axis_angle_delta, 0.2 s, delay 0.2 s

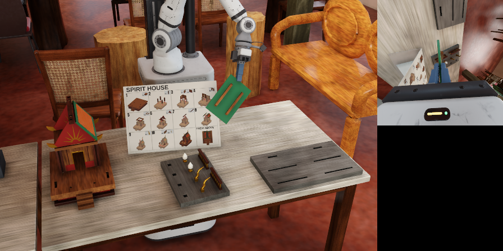R 440 230 322, 45 -27 -85, 88 -1 47, 5. Base. Camera 1997 -365 1105, -83 20 -52, 24 97 -2

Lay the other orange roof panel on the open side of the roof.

position: 1.5 -4.3 2.5; rotation: 0.55 0.04 -0.84 18.3; gripper: 0.0
base: 0.0 0.0 0.0
